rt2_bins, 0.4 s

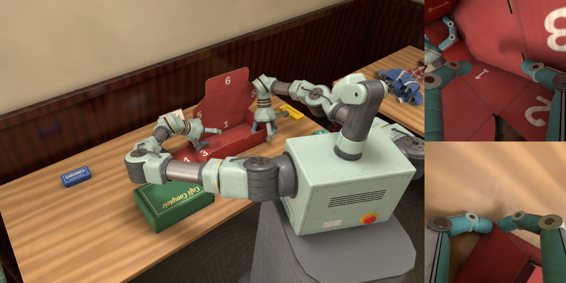R 523 19 788, -44 -2 -90, -43 88 19, 10, tips 0 -13 130, 13 5 129, -7 9 127. L 562 259 835, 37 -72 -58, -32 49 -81, 73, tips 0 49 148, 39 -23 147, -35 -16 148. Base. Camera -541 458 1796, 73 -14 -67, -18 -98 0

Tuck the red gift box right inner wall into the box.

0 108 131 130 128 128 110 254 128 128 128 128 128 128 128 128 128 128 128 128 128 128 128 109 128 128 128 128 128 128 128 128 128 128 128 128
